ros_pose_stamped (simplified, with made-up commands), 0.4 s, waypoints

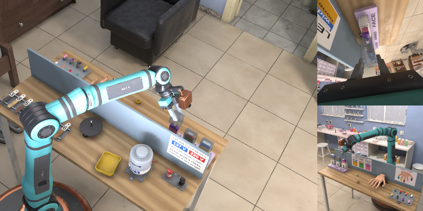R 624 -366 218, 0 -59 -81, 100 0 0, 36. Base. Camera -483 -758 1583, 61 27 -75, 53 -84 13
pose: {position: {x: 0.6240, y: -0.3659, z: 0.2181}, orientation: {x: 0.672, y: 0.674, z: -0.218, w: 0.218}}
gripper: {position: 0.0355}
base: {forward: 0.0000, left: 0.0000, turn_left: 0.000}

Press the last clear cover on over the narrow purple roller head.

pose: {position: {x: 0.6252, y: -0.3658, z: 0.1769}, orientation: {x: 0.672, y: 0.674, z: -0.219, w: 0.218}}
gripper: {position: 0.0290}
